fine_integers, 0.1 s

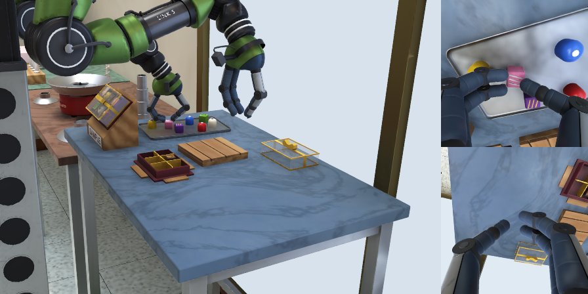R 342 -269 202, 0 0 -100, -34 94 0, 12, tips 0 -15 145, 12 14 147, -12 14 147. L 388 243 26, 2 -1 -100, 91 -42 2, 14, tips 0 16 129, 12 -16 130, -12 -16 131. Base. Camera -205 -1165 490, 46 82 -34, 88 -48 2
34194,-26937,20198,-5411,30921,23,1248,0,-1539,14537,1152,1412,14658,-1151,1426,14652,38799,24280,2627,26292,16899,219,1449,0,1556,12926,1151,-1611,13044,-1151,-1594,13076,0,0,0

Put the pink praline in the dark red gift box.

34204,-26936,20207,-5408,30910,14,1229,0,-1545,14533,1152,1376,14653,-1152,1392,14650,38867,24284,2983,26298,16901,216,0,0,1365,12795,1151,-1408,12916,-1151,-1291,12953,-3,-2,-1
